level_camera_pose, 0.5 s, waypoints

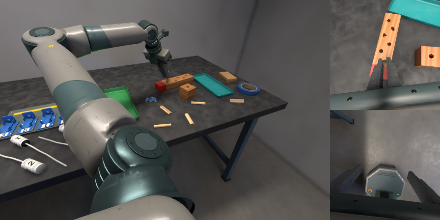R 418 286 127, 0 100 0, 31 0 -95, 128. L 5 333 764, 29 88 37, 79 -1 -61, 10. Camera 1273, 0 60 80, 100 0 0
R604571282500600500531500405128 L501583441529588537579499439010

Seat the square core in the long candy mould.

L501585441529588537579499439000
